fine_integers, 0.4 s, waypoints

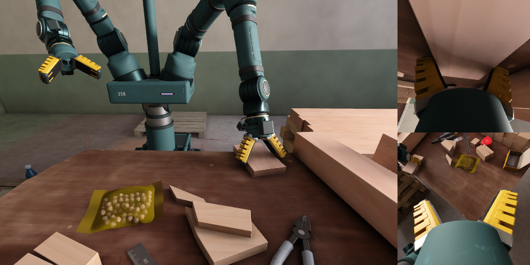R 535 -75 240, 57 56 -60, 71 -70 1, 87. L 575 443 18, 42 11 -90, -27 96 0, 80. Camera 1069 307 313, -92 -7 -40, -7 100 -1
53532,-7495,24020,-23495,-9930,-11751,8701,57450,44278,1823,-3672,26735,800,7953

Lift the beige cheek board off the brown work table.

53581,-7517,24002,-23499,-9915,-11747,8715,54533,43739,1323,-3786,26980,790,8720
